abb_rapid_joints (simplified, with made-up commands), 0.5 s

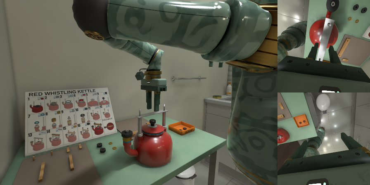R joints 163 51 -138 111 -87 108 -172, 381 -297 410, 3 0 -100, -1 -100 -1, 110. L joints 115 58 -112 129 -113 96 131, 362 239 211, -1 0 -100, 100 4 -1, 36. Torso joints 392. Base. Camera -42 570 345, 83 -54 -13, -54 -84 0
T_ROB_R: MoveAbsJ [163.3,51.4,-137.7,110.7,-86.8,107.7,-172.0], v10, fine, tool0;
T_ROB_R: g_MoveTo 110.0;
T_ROB_L: MoveAbsJ [115.0,57.8,-112.0,128.6,-113.2,96.1,131.4], v10, fine, tool0;
T_ROB_L: g_MoveTo 35.5;
Set_torso [392.4];
Set_base [0.0,0.0,0.0];

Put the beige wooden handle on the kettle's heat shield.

T_ROB_R: MoveAbsJ [163.4,51.4,-137.7,110.7,-86.8,107.8,-172.1], v10, fine, tool0;
T_ROB_L: MoveAbsJ [117.2,46.5,-108.8,111.0,-106.9,99.9,122.2], v200, fine, tool0;
T_ROB_L: g_MoveTo 45.5;
